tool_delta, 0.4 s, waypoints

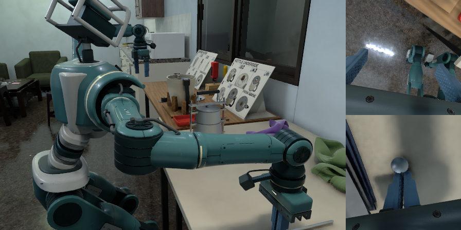R 232 438 468, 0 100 0, -26 0 97, 4. L -165 221 1348, 0 100 0, 52 0 -86, 110. Base. Camera 455, 0 32 95, 100 1 0

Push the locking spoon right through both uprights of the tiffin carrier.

R493516429500500498496 L500500500 B500500500
